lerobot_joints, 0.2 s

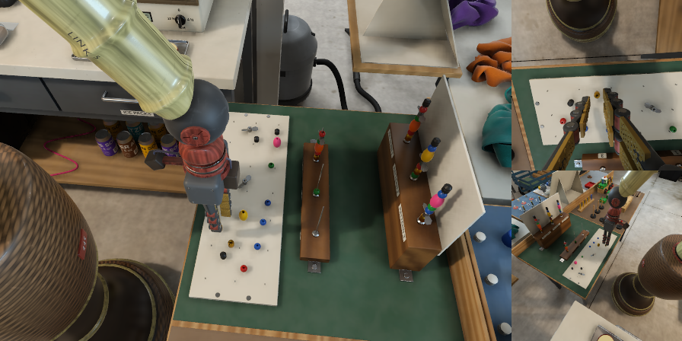R joints 5 8 37 105 0 29 10, 491 -38 57, 0 0 -100, 27 96 0, 22. Torso joints 257. Camera 514 -365 665, 9 57 -82, 99 -16 -1
{"j1.pos": 4.9, "j2.pos": 7.9, "j3.pos": 37.5, "j4.pos": 105.4, "j5.pos": 0.2, "j6.pos": 28.8, "j7.pos": 10.3, "grip.pos": 17, "t1.pos": 257.0}

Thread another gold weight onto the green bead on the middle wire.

{"j1.pos": 4.8, "j2.pos": 9.6, "j3.pos": 38.5, "j4.pos": 104.7, "j5.pos": 0.2, "j6.pos": 26.8, "j7.pos": 10.4, "grip.pos": 17, "t1.pos": 256.9}
